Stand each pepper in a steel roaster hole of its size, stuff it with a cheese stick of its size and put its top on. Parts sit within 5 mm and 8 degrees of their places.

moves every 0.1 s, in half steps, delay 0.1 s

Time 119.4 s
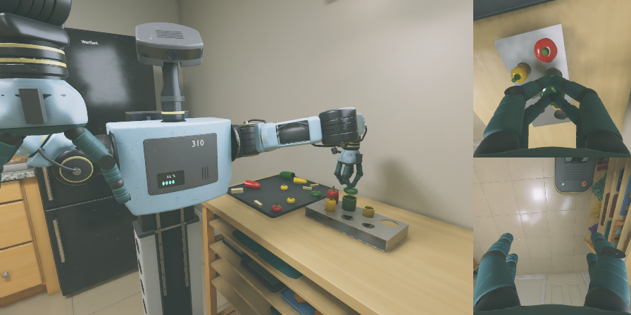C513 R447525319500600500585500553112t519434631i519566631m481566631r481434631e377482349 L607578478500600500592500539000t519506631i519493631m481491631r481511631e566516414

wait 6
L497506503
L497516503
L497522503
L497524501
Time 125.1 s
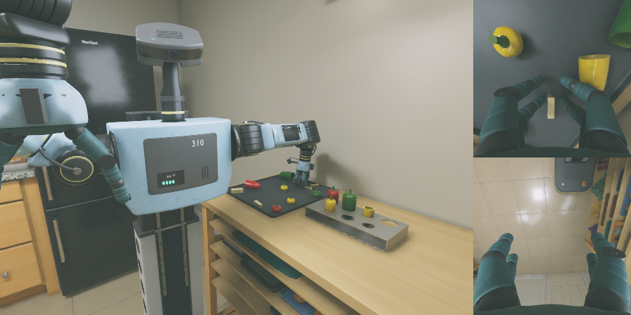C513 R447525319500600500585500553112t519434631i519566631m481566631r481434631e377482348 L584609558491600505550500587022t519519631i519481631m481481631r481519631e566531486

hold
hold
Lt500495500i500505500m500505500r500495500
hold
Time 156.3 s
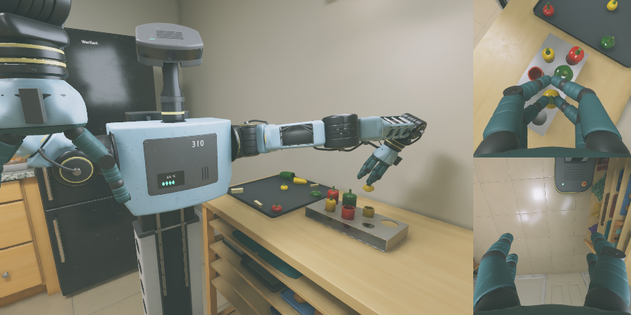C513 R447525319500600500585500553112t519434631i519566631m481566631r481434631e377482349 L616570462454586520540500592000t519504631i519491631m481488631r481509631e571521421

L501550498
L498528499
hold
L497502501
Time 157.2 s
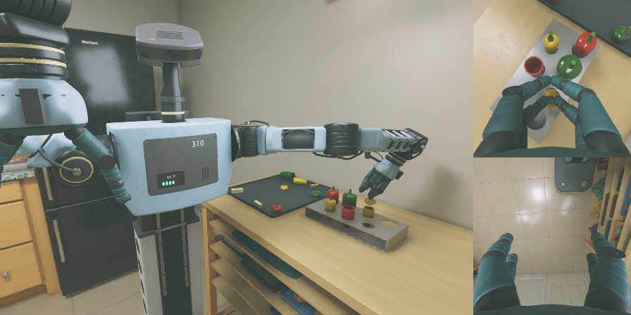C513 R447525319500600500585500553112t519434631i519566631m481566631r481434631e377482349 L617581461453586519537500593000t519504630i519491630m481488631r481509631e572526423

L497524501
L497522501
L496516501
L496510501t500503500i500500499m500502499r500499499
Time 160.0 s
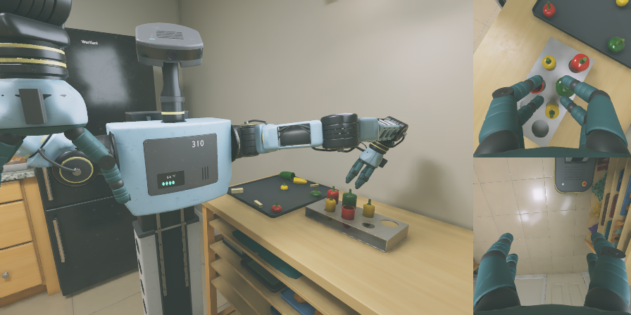C513 R447525318500600500585500553112t519434631i519566631m481566631r481434631e377482349 L605572467458589515543505590026t519521631i519479631m481479631r481521631e567518414

L376530569479528493500e481464487
L376534569479528493500
L377536567482528492500
L377536567482528492500
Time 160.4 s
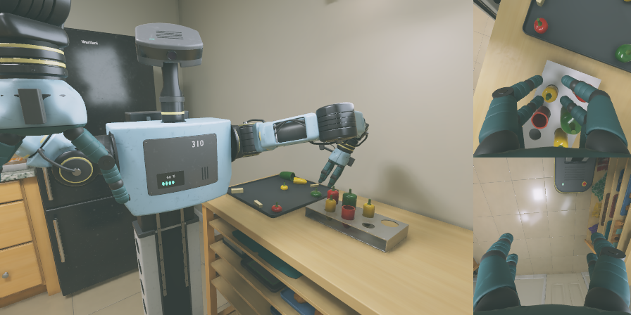C513 R447525318500600500585500553112t519434631i519566631m481566631r481434631e377482349 L585577479465593509557514581026t519521631i519479631m481479631r481521631e563512411

L377536567482530490500
L379534568481530489500
L379536568483530488500
L378536570483530488500
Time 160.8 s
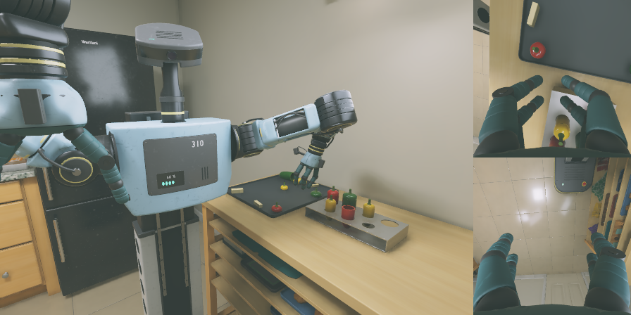C513 R447525318500600500585500553112t519434631i519566631m481566631r481434631e377482349 L564583490472596504571518568026t519521631i519479631m481479631r481521631e565505418

L376536569485530488500
L377536567485530488500
L377536567487528489500
L378536564489524490500
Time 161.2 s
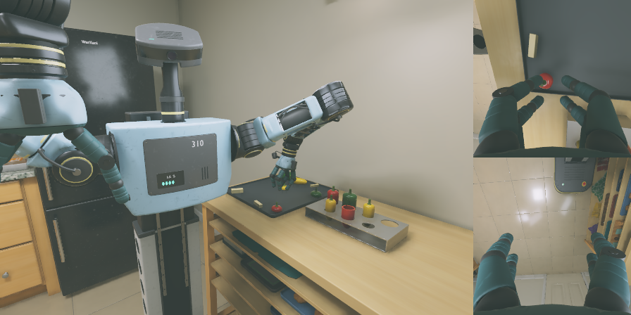C513 R447525319500600500585500553112t519434631i519566631m481566631r481434631e377482349 L544589501480598497583518553026t519521631i519479631m481479631r481521631e569500437

L387534558492518493500
L402528551496514494500
L426520538
L448514527
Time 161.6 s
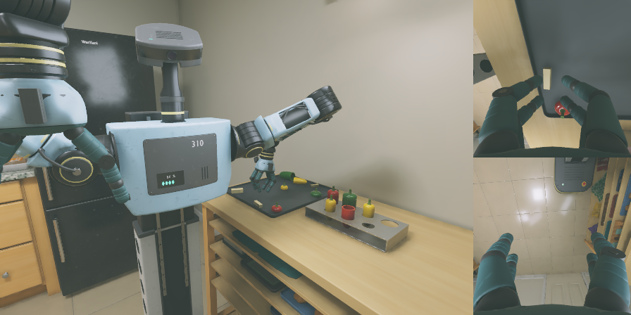C513 R447525319500600500585500553112t519434631i519566631m481566631r481434631e378482348 L525595511485599493590516541026t519521631i519479631m481479631r481521631e571503460

L469508515
hold
hold
hold
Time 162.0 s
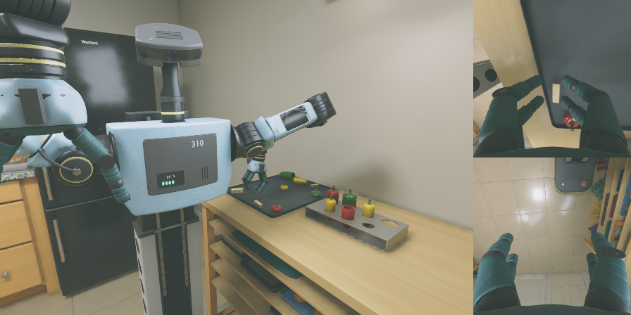C513 R447525319500600500585500553112t519434631i519566631m481566631r481434631e378482348 L519597514486599493590516540026t519521631i519479631m481479631r481521631e571507467

hold
hold
hold
L499500502
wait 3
L500508500
L500520500
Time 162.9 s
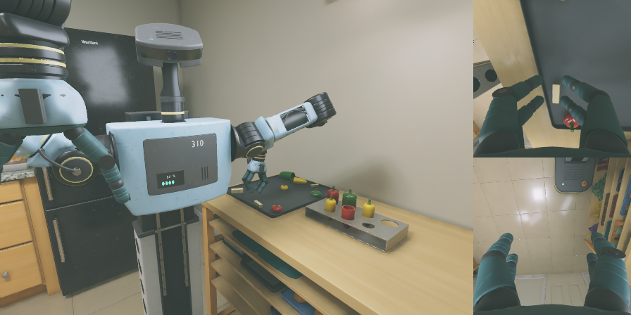C513 R447525319500600500585500553112t519434631i519566631m481566631r481434631e378482348 L519597514486599494590516540026t519521631i519479631m481479631r481521631e571507467

L502538501
L502550501
L502552501
L502546501
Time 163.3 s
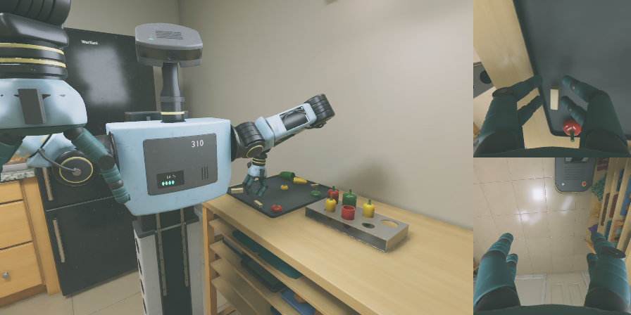C513 R447525319500600500585500553112t519434631i519566631m481566631r481434631e378482348 L519603514486599493590516540026t519521631i519479631m481479631r481521631e571508470

L500536500
L497524501500500500500
L497514501
hold
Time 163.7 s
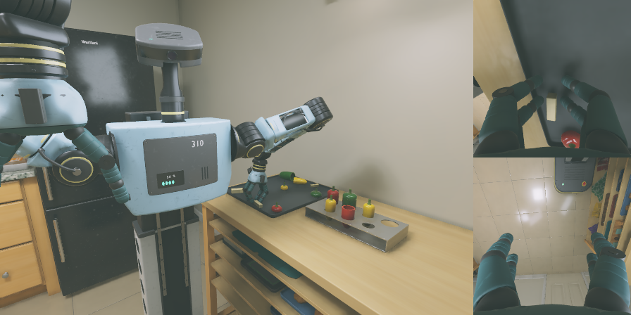C513 R447525319500600500585500553112t519434631i519566631m481566631r481434631e378482348 L520609515486599493590516540026t519521631i519479631m481479631r481521631e570511473

L498504499
Lt500496500i500505500m500505500r500496500
hold
Lt500496500i500505500r500496500
Lt500496500i500505500m500505500r500496500
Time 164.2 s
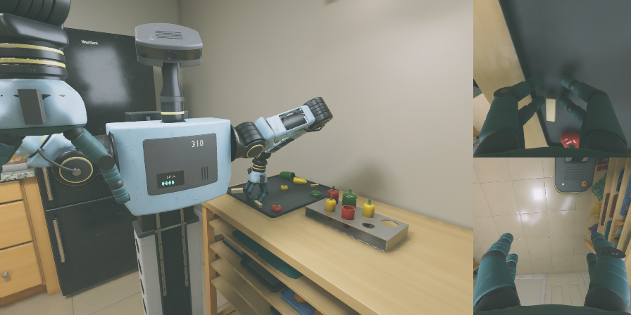C513 R447525319500600500585500553112t519434631i519566631m481566631r481434631e378482348 L520610515486599494590515540020t519518631i519481631m481482631r481518631e570511473

Lt500496500i500504500r500496500
Lt500499500i500503499m500503499r500498500
Lt500498499i500506498m500506498r500495498
hold
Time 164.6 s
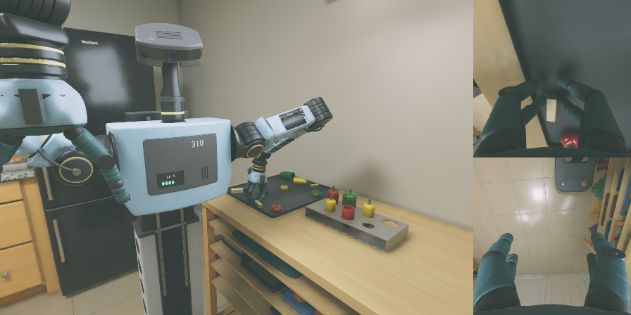C513 R447525319500600500585500553112t519434631i519566631m481566631r481434631e378482348 L520610515486599494590516540012t519514631i519486631m481485631r481515631e570511473

Lt500497499i500505498m500507498r500494498
hold
Lr500494499
Li500501500
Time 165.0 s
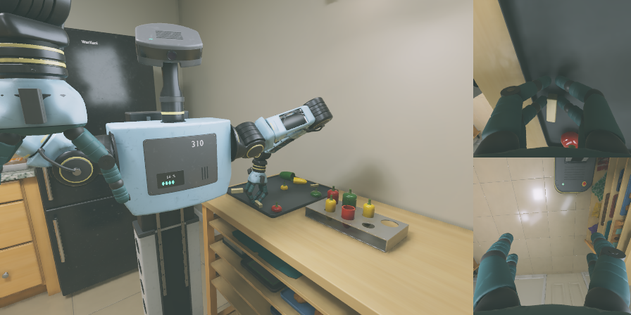C513 R447525319500600500585500553112t519434631i519566631m481566631r481434631e378482348 L520610514486599493590516540004t519512630i519491629m481486631r481515630e570511473

hold
hold
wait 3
L497488501
L500476500
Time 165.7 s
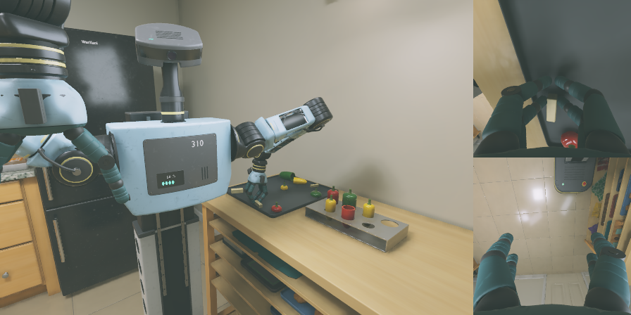C513 R447525319500600500585500553112t519434631i519566631m481566631r481434631e378482348 L520610514486599493590516540003t519511629i519492629m481486631r481515631e570511473

L508458494502500501500
L520448484504500501500
L545440469513498506500
L568440451521496514500
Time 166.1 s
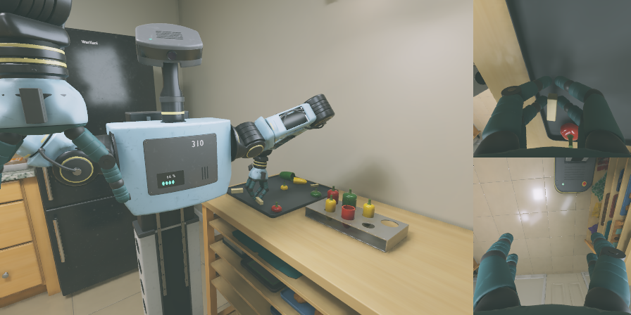C513 R447525319500600500585500553112t519434631i519566631m481566631r481434631e378482349 L521604514485599494590516540003t519511629i519492629m481486631r481515631e571507469

L590442436533496520500
L600448427542496525500
L605452424550496528500
L603458422552494528500
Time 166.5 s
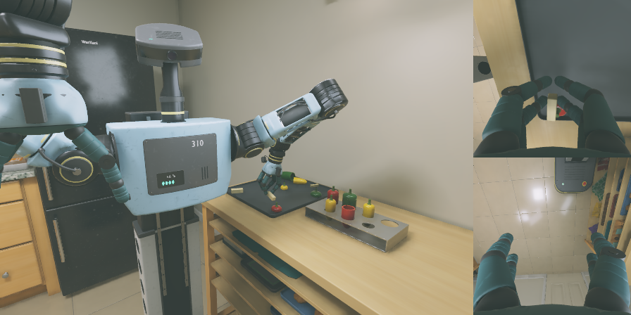C513 R447525319500600500585500553112t519434631i519566631m481566631r481434631e378482349 L535594504476596511588517545003t519511629i519492629m481486631r481515631e569498439

L603460422553494529500
L602464421554494527500
L603464422554494527500
L604466420554496527500
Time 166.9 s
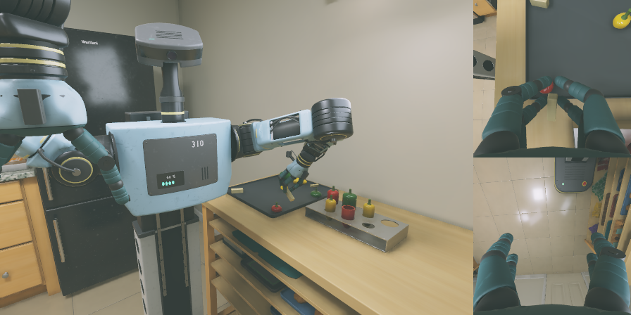C513 R447525318500600500585500553112t519434631i519566631m481566631r481434631e377482349 L552586491459583539583516553003t519511629i519492629m481486631r481515631e556514402

L606466420555496525500
L606468420555496525500
L608468421553496523500
L608468421553498523500
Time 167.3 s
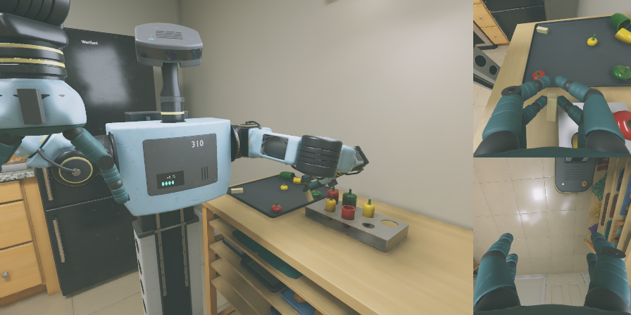C513 R447525318500600500585500553112t519434631i519566631m481566631r481434631e377482349 L570580478447558562580510559003t519511629i519492629m481486631r481515631e546532392

L607470425550498521500
L601476429542500519500
L586486441531500513500
L569496454518500508500
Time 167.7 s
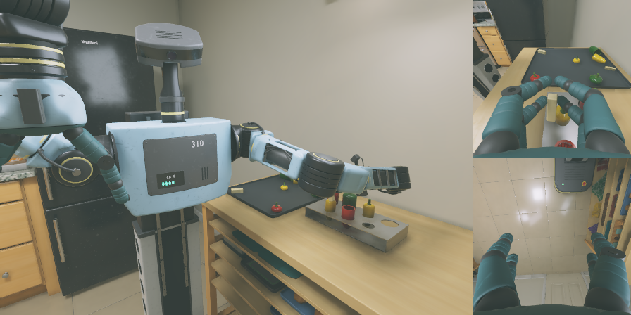C513 R447525318500600500585500553112t519434631i519566631m481566631r481434631e377482349 L588574465441530575579502561003t519511629i519492629m481486631r481515631e551543396

L546506471509498503500
L524514485
L510512497
hold
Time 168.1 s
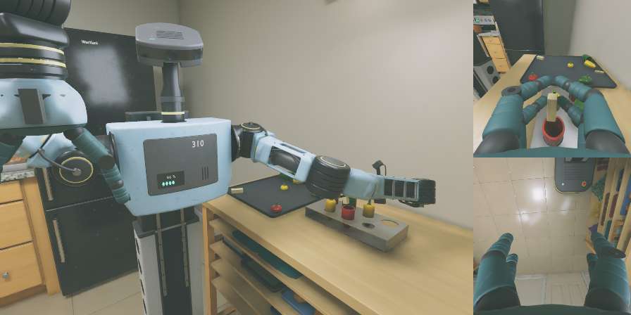C513 R447525318500600500585500553112t519434631i519566631m481566631r481434631e377482349 L598575458440520577579500562003t519511629i519492629m481486631r481515631e557547403

hold
hold
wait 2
L499504504499500497500
L499512504499500496500
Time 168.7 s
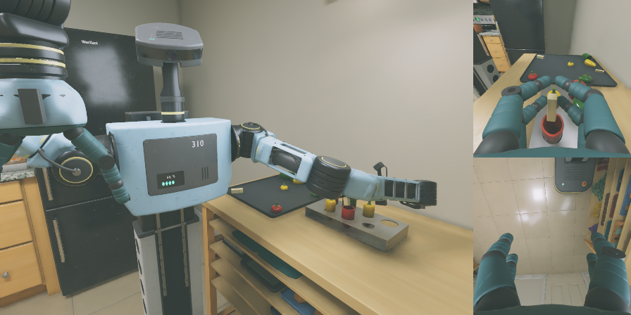C513 R447525318500600500585500553112t519434631i519566631m481566631r481434631e377482349 L598576458440521577579500562003t519511629i519492629m481486631r481515631e558547404

L499520504500500494500
L499524502
L503528499
L503530497499500497500
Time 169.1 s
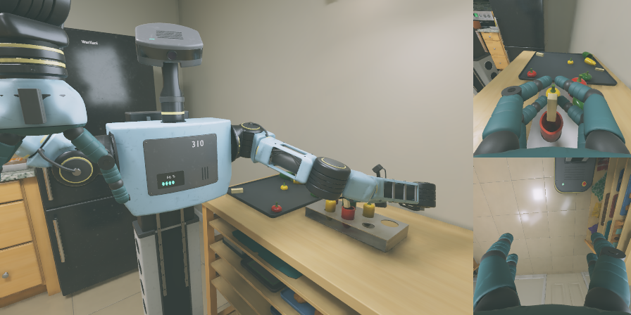C513 R447525318500600500585500553112t519434631i519566631m481566631r481434631e377482349 L598579458440522577578498562003t519511629i519492629m481486631r481515631e558548404

L501528496
L501524498
L501520498
L501516498
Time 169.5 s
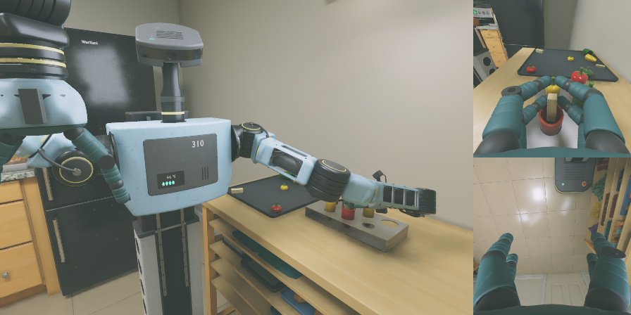C513 R447525318500600500585500553112t519434631i519566631m481566631r481434631e377482349 L599584457440523577578497562003t519511629i519492629m481486631r481515631e559550406

Lt500502501i500497501m500503499r500497499
Lt500507502i500491502m500497500r500502500
L497500501t500510501i500487502m500493500r500506500
Lt500508501m500493500r500506500
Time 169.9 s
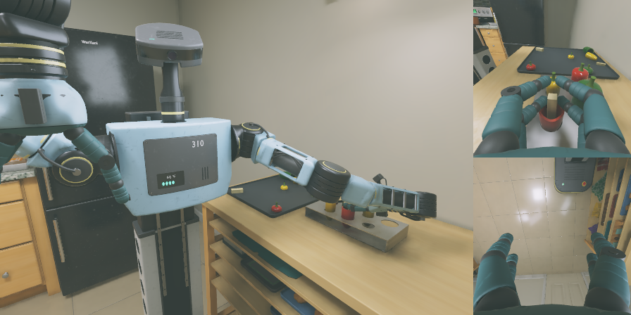C513 R447525318500600500585500553112t519434631i519566631m481566631r481434631e377482349 L599586457440523577578497562007t519513630i519490630m481485631r481516631e559551407

hold
hold
hold
hold
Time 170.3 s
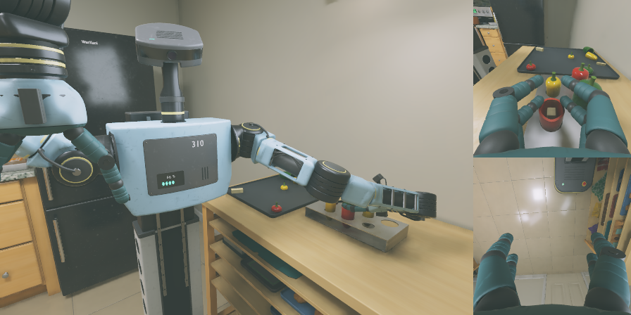C513 R447525318500600500585500553112t519434631i519566631m481566631r481434631e377482349 L599586457440523577578497562025t519521631i519479631m481479631r481521631e559551407

hold
hold
hold
hold
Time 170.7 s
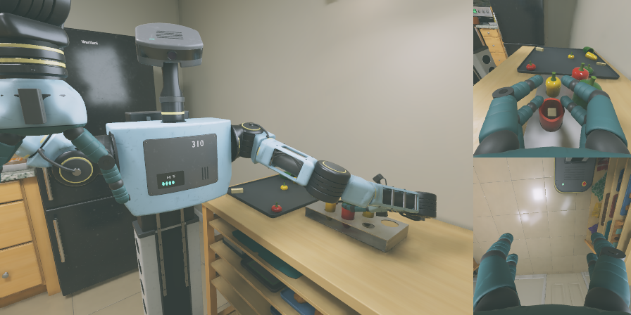C513 R447525318500600500585500553112t519434631i519566631m481566631r481434631e377482349 L599586457440523577578497562026t519521631i519479631m481478631r481522631e559551407

hold
hold
hold
L499488502
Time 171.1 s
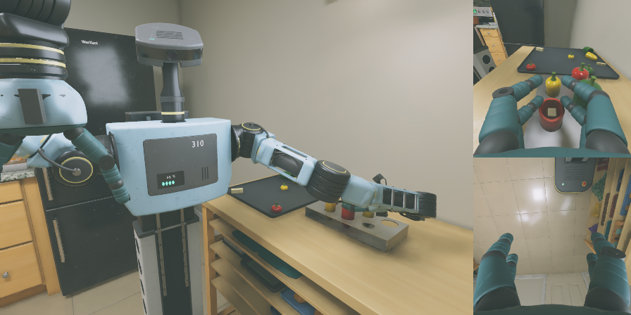C513 R447525318500600500585500553112t519434631i519566631m481566631r481434631e377482349 L599586457440523577578497562026t519521631i519479631m481478631r481522631e559551407

L497474503
L490458505
L479450512499498497500t500499500m500501500r500499500
L455456527494496494500t500496499i500506499m500505499r500494499
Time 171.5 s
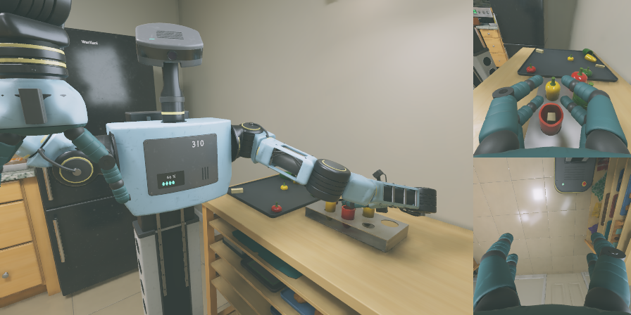C513 R447525319500600500585500553112t519434631i519566631m481566631r481434631e377482349 L599582457440524577578497562026t519521631i519479631m481478631r481522631e558550406

L432468542489494488500t500497500i500503500m500503500r500497500e455466446
L406488556482492483500t500497499i500505499m500505499r500495499
L392504566477490479500t500501500i500499500m500499500r500501500
L384514572474488476500t500501500i500499500m500500501r500501500
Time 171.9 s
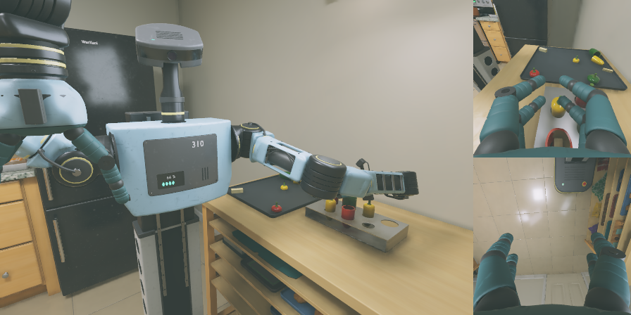C513 R447525318500600500585500553112t519434631i519566631m481566631r481434631e377482349 L587577465440534572576496565019t519518631i519483631m481482630r481517631e552545398

L381520573473486474500t500501501m500499501r500501501
L381524573473484474500
L383526574472482476500
L383528574474482478500
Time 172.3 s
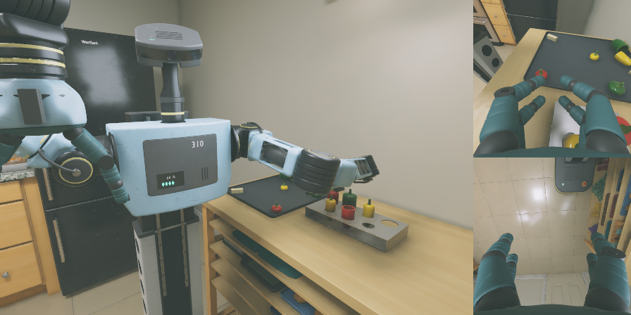C513 R447525318500600500585500553112t519434631i519566631m481566631r481434631e377482349 L567581477441553560569496572021t519519631i519482631m481481631r481519631e546539392

L386528573476482479500
L395524565479486482500
L409522555486490487500
L431516542492494493500
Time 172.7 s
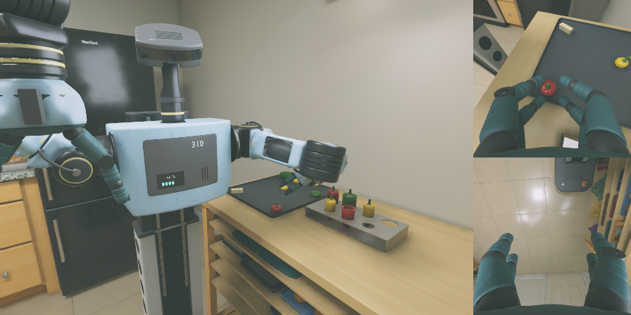C513 R447525318500600500585500553112t519434631i519566631m481566631r481434631e377482349 L549586488443568546562499579021t519519632i519482631m481481631r481518632e550534394

L452512530
L473506516498498499500
hold
hold
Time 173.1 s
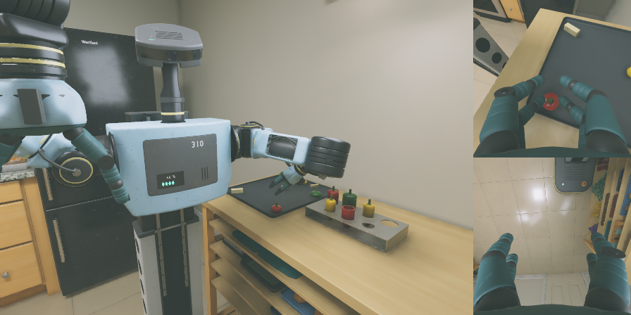C513 R447525318500600500585500553112t519434631i519566631m481566631r481434631e377482349 L541588493443571543560500580021t519519632i519482631m481481631r481518632e554532397

hold
L494508504
L488518504
L486536504
L488548504
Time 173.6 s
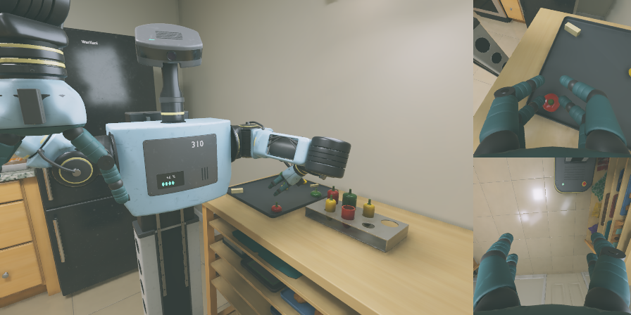C513 R447525318500600500585500553112t519434631i519566631m481566631r481434631e377482349 L540589493443570542560500580021t519519632i519482631m481481631r481518632e554533398

L492554504
L495550502
L497538501
L500526500
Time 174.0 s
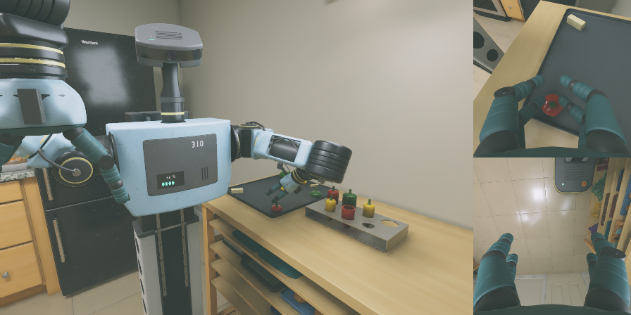C513 R447525318500600500585500553112t519434631i519566631m481566631r481434631e377482349 L538598493443570543560500580021t519519632i519482631m481481631r481518632e555536399

L500514500
hold
hold
Lt500494500i500504501m500506500r500494500
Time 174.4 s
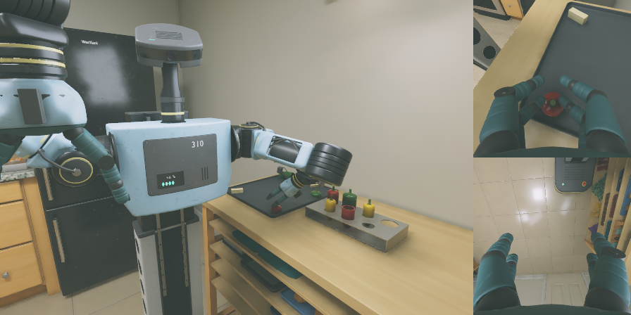C513 R447525318500600500585500553112t519434631i519566631m481566631r481434631e377482349 L538601493443570543560500580021t519519632i519482631m481481631r481518632e556537399

L499500502
Lt500494500r500494500
Lt500494500i500505500m500506500r500494500
Lt500494500i500506500m500506500r500494500
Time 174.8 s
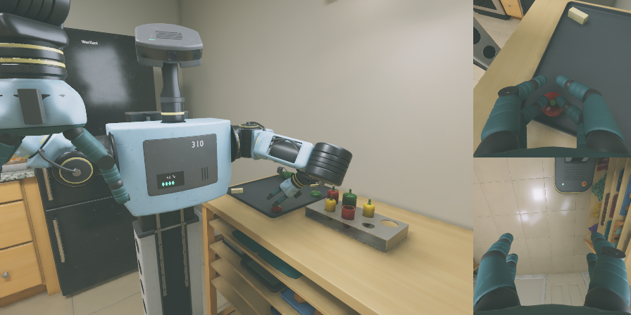C513 R447525318500600500585500553112t519434631i519566631m481566631r481434631e377482349 L538601493443571542560500580011t519513632i519485631m481487631r481513632e556537399

Lt500494500i500506500m500506500r500494500
Lt500494500i500506500m500503500
Li500506499m500501499r500499499
Lt500498499i500503499m500505498r500494498
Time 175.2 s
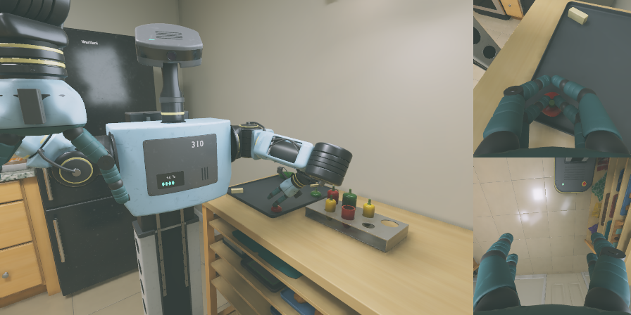C513 R447525318500600500585500553112t519434631i519566631m481566631r481434631e377482349 L538601493443571542560500580000t519506632i519491632m481490632r481509632e556537399

Lt500496497i500506497m500509496r500490496
Lt500497498i500505497m500508497r500492497
hold
Li500504498
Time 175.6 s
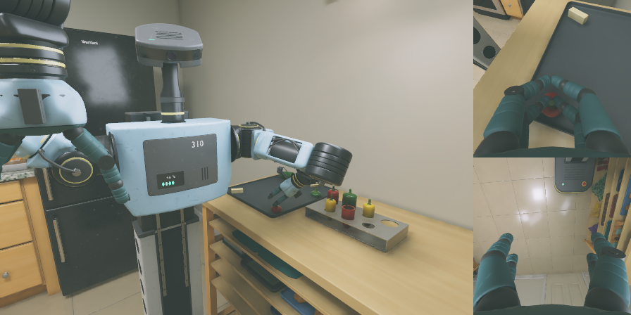C513 R447525318500600500585500553112t519434631i519566631m481566631r481434631e377482349 L538601493443571542560500580000t519505631i519492631m481490632r481508632e556537399

hold
L497498501
L497488501
L499476502
L499456502
L503440499
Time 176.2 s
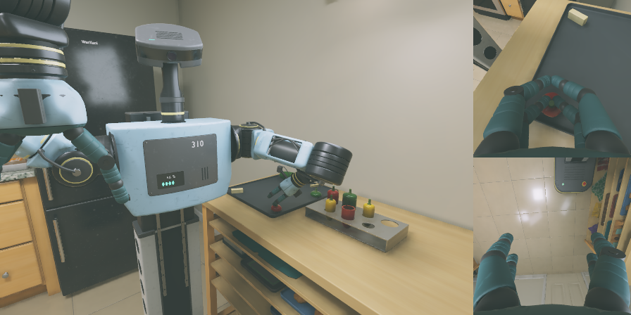C513 R447525318500600500585500553112t519434631i519566631m481566631r481434631e377482349 L538600493443571542560500580000t519505631i519492631m481490632r481508632e556537399

L516428491
L534428480500498500500i500503498
L561436464500492500500
L585444449500488500500t500498498
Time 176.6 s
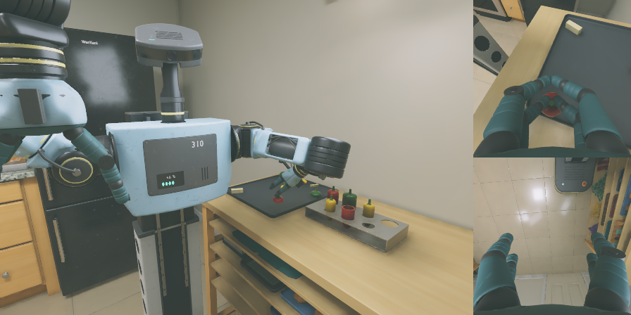C513 R447525318500600500585500553112t519434631i519566631m481566631r481434631e377482349 L541589492444571542560500580000t519505631i519492631m481490632r481508632e553532397

L606456439500486500500
L614466434500484500500
L617474432500482500500t500498499
L617476432498482499500
